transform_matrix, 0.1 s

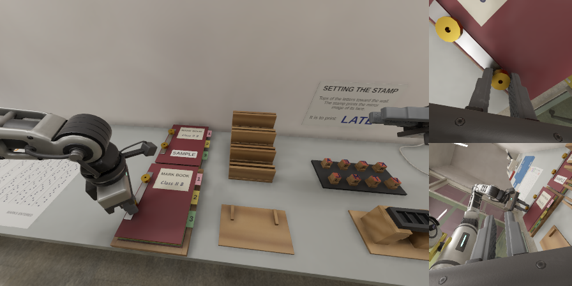R 390 -277 273, 3 100 0, 64 -2 -77, 13. L 303 221 56, 0 0 -100, -84 -55 0, 22. Base. Head 4 42. Camera 123 6 429, 74 5 -67, 7 -100 0
right matrix: 0.767 0.641 0.034 0.390 -0.026 -0.023 0.999 -0.277 0.641 -0.767 -0.001 0.273; gripper: 0.013
left matrix: 0.547 -0.837 -0.001 0.303 -0.837 -0.547 0.000 0.221 -0.001 0.001 -1.000 0.056; gripper: 0.022
base: 0.000 0.000 0.000
head: 0.070 0.732

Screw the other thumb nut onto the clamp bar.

left matrix: 0.784 -0.621 -0.001 0.303 -0.621 -0.784 0.000 0.221 -0.001 0.001 -1.000 0.055; gripper: 0.032
head: 0.069 0.731
